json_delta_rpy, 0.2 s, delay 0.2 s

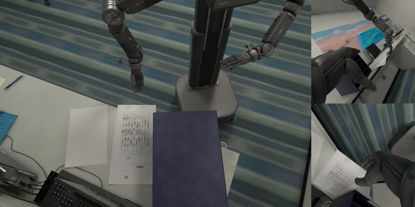R 182 -500 67, 96 -17 -21, -21 3 -98, 38, tips 12 14 104, 18 64 105, 3 65 105, -11 66 103, -23 64 92. L 196 -6 136, 16 -74 -66, -14 64 -75, 81, tips 13 11 103, 20 -107 95, 3 -111 99, -13 -107 94, -28 -96 80. Camera 853 -400 1181, -45 0 -89, 17 98 -9

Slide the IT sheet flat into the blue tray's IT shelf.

{"right": {"position": {"x": 10.7, "y": -2.5, "z": -25.8}, "rotation": {"roll": -0.9, "pitch": -3.8, "yaw": -0.3}, "grip": 0.29, "thumb": {"thumb_x": 0.0, "thumb_y": -0.4, "thumb_z": 0.1}, "index": {"index_x": 0.0, "index_y": -2.8, "index_z": 0.1}, "middle": {"middle_x": 0.0, "middle_y": -2.9, "middle_z": 0.1}, "ring": {"ring_x": 0.0, "ring_y": -2.8, "ring_z": -0.9}}}
